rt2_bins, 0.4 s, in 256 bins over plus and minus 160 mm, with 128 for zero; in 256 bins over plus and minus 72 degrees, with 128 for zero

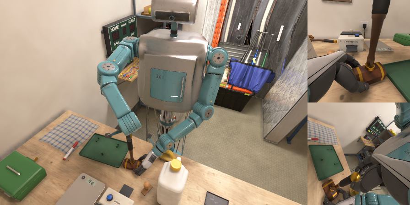R 441 -108 1189, -1 0 -100, -91 -41 1, 32, tips 15 24 124, 24 70 125, 7 70 125. L 442 -83 933, 2 -67 -74, -100 -3 0, 49, tips 15 -13 124, 21 -77 125, 5 -78 125. Base. Camera 910 142 1829, -74 -20 -64, -27 96 1

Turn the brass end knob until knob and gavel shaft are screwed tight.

0 128 128 128 128 128 128 193 129 132 128 128 125 128 128 124 128 128 128 128 128 128 128 164 128 128 128 128 128 128 128 128 128 128 128 128
